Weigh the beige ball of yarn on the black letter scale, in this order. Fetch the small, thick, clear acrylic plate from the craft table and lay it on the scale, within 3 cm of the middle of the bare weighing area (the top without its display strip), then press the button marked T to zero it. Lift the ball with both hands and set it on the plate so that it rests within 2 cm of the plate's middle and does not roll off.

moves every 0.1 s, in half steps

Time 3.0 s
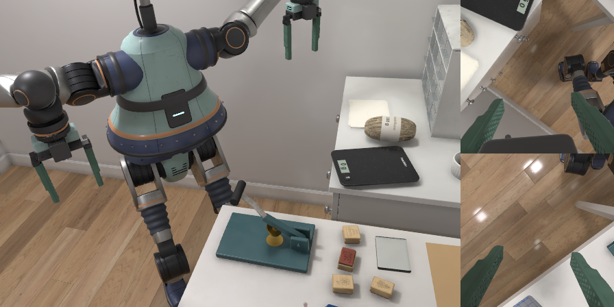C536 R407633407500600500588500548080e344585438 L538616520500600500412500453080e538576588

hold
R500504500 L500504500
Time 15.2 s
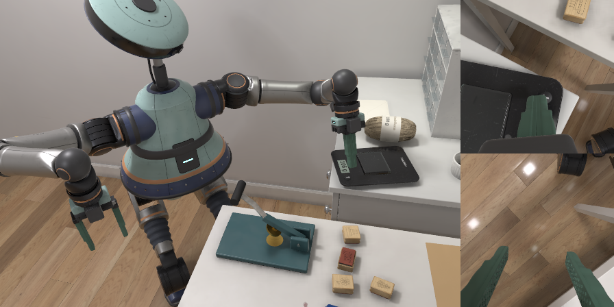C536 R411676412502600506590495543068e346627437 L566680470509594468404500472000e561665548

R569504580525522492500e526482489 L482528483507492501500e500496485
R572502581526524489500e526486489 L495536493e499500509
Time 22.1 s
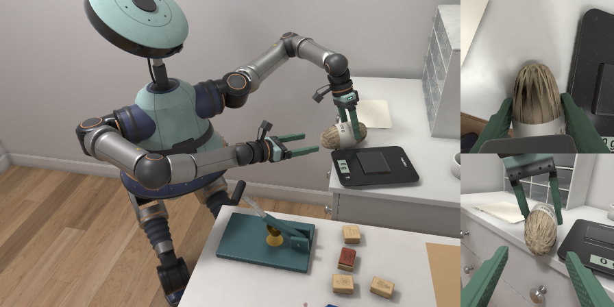C536 R544683506590517539540500408068e437650440 L579687516522594474525469408054e540639598

hold
L500502500501502502500
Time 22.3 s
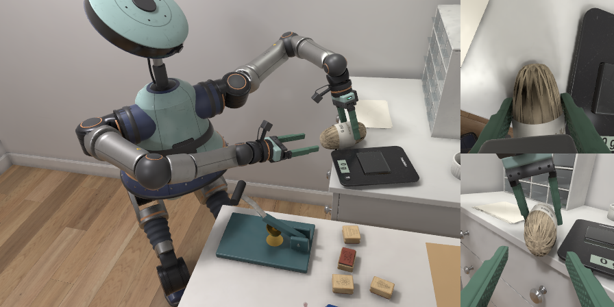C536 R544683506590517539540500408068e437650440 L579687516522594474525469409054e540639598

hold
hold
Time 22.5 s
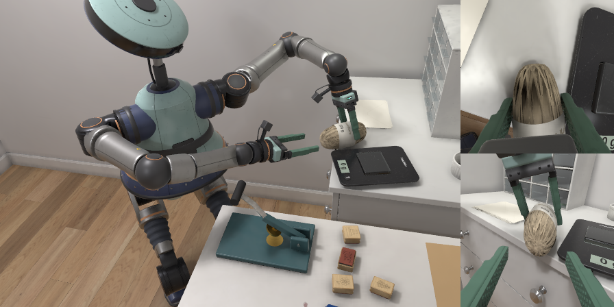C536 R544683506590517539540500408068e437649440 L579687516522594474525469408054e540639598

R508502503
R518506508
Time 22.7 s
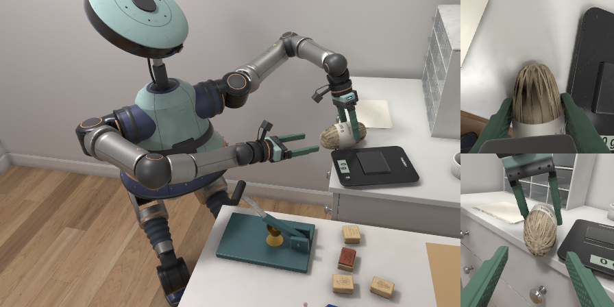C536 R545683506590517539540500408068e438650441 L579687516522594474525469408054e540639598

R531512513
R542514517
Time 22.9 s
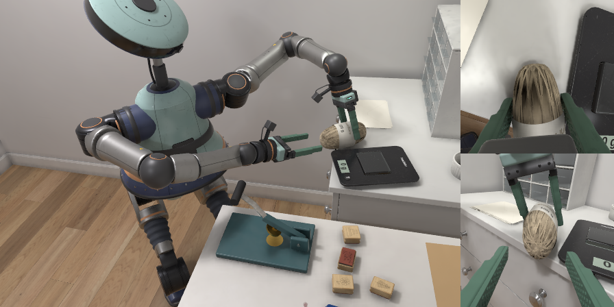C536 R548684507590517539540500408068e440651443 L579687516522594474525469408054e540639598

R544512519
R542510517
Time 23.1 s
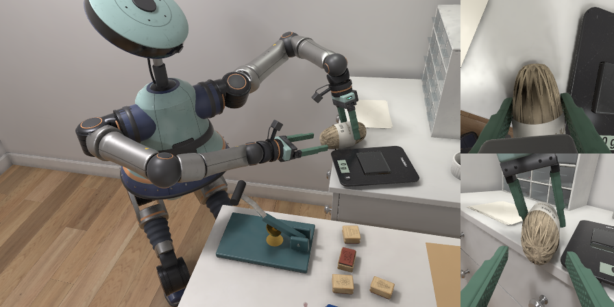C536 R553686510590517539540500408068e443654447 L579687516522594474525469408054e540639598

R531506513
R522504511500500500497e511522517
